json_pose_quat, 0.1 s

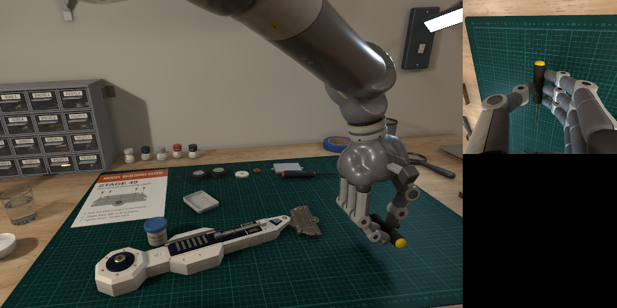R 836 -213 61, 15 -22 -97, -70 66 -26, 13, tips 0 -21 176, 30 16 178, 0 15 178, -30 16 178. Camera 301 -308 396, 70 61 -37, 64 -77 -4
{"arm": {"position": [0.836, -0.213, 0.061], "rotation": [0.025, -0.390, 0.911, -0.129], "gripper": 0.013, "thumb": [0.000, -0.021, 0.176], "index": [0.030, 0.016, 0.178], "middle": [0.000, 0.015, 0.178], "ring": [-0.030, 0.016, 0.178]}}

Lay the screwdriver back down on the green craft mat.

{"arm": {"position": [0.847, -0.231, 0.041], "rotation": [0.048, -0.379, 0.917, -0.117], "gripper": 0.000, "thumb": [0.000, -0.007, 0.170], "index": [0.030, 0.006, 0.174], "middle": [0.000, 0.007, 0.175], "ring": [-0.030, 0.007, 0.175]}}
